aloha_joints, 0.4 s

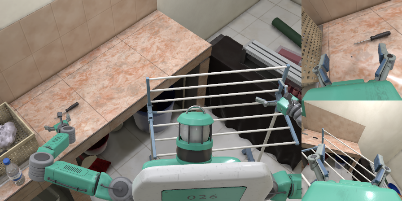R joints 152 100 77 137 -79 -44 -169, 375 -350 529, 82 56 -7, 57 -81 13, 116. L joints 110 74 37 94 9 42 111, 581 685 84, 75 46 -47, 53 -85 1, 116. Torso joints 231. Base. Camera -669 139 1821, 62 1 -79, -3 -100 -4
[1.923, 1.296, 0.649, 1.648, 0.158, 0.725, 1.937, 1.00, 2.649, 1.737, 1.346, 2.387, -1.381, -0.774, -2.953, 1.00, 0.231, 0.000, 0.000, 0.000]

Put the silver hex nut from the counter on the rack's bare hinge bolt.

[1.919, 1.293, 0.645, 1.650, 0.160, 0.742, 1.935, 1.00, 2.649, 1.737, 1.346, 2.387, -1.381, -0.774, -2.954, 1.00, 0.231, 0.000, 0.000, 0.000]
